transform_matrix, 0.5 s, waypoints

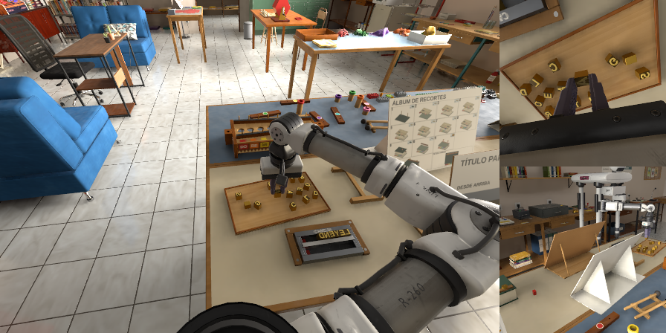R 666 -158 97, 1 0 -100, 5 100 0, 20. Base. Head -8 43. Camera 252 -12 601, 72 -10 -69, -14 -99 0
matrix: -0.999 0.050 0.009 0.666 0.050 0.999 0.001 -0.158 -0.009 0.001 -1.000 0.097; gripper: 0.020
base: 0.000 0.000 0.000
head: -0.141 0.755

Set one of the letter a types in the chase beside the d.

matrix: -0.768 -0.640 0.005 0.609 -0.640 0.768 0.001 -0.194 -0.004 -0.002 -1.000 0.097; gripper: 0.000
